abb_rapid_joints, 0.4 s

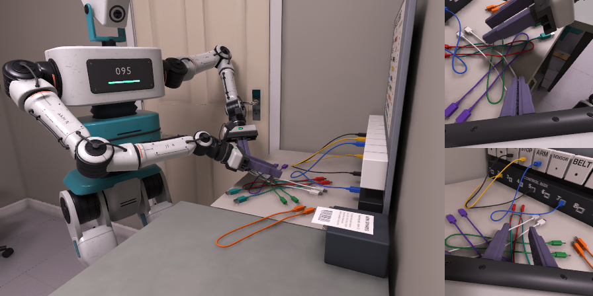R joints 50 -11 -85 73 4 -36 -129, 473 323 859, 52 74 -42, 82 -58 0, 43. L joints 44 109 -92 133 40 -6 27, 330 349 832, 57 -33 -75, -51 -86 0, 2. Torso joints 352. Base. Camera 1013 -391 1193, -71 64 -27, 68 73 -4
T_ROB_R: MoveAbsJ [50.1,-10.9,-84.9,72.7,4.3,-36.0,-129.5], vmax, fine, tool0;
T_ROB_R: g_MoveTo 42.7;
T_ROB_L: MoveAbsJ [43.8,108.8,-92.3,133.3,40.0,-6.4,27.2], vmax, fine, tool0;
T_ROB_L: g_MoveTo 1.7;
Set_torso [351.8];
Set_base [0.0,0.0,0.0];

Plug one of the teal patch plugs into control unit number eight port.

T_ROB_R: MoveAbsJ [44.3,-13.6,-83.5,66.4,-7.0,-30.6,-125.0], vmax, fine, tool0;
T_ROB_L: MoveAbsJ [43.9,108.8,-92.4,133.3,39.9,-6.3,27.2], vmax, fine, tool0;
T_ROB_L: g_MoveTo 0.0;
